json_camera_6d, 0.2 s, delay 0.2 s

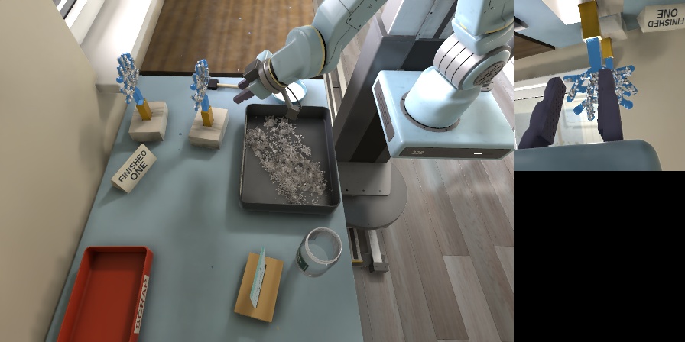R -38 -166 621, -70 24 67, -18 85 -49, 34. Base. Camera 614, 1 -51 -86
{"arm": {"position": [-0.038, -0.166, 0.621], "rotation": [0.689, 0.466, 0.555, -0.181, 0.852, -0.491], "gripper": 0.034}, "base": [0.000, 0.000, 0.000]}

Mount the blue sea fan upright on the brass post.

{"arm": {"position": [-0.015, -0.173, 0.601], "rotation": [0.692, 0.465, 0.553, -0.181, 0.853, -0.490], "gripper": 0.034}, "base": [0.000, 0.000, 0.000]}
